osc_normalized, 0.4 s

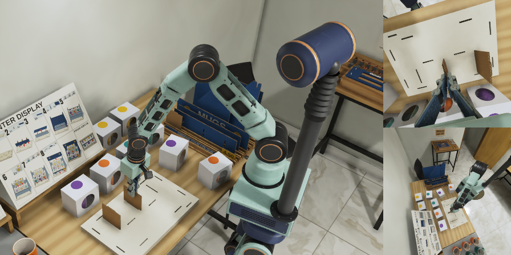R 460 150 76, 7 -2 -100, 22 98 0, 3. Base. Camera -108 1189 1388, 26 -72 -64, -91 -40 9

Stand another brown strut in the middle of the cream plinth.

[0.000, 0.001, -0.027, 0.000, 0.000, 0.000, 1.00, 0.000, 0.000, 0.000]
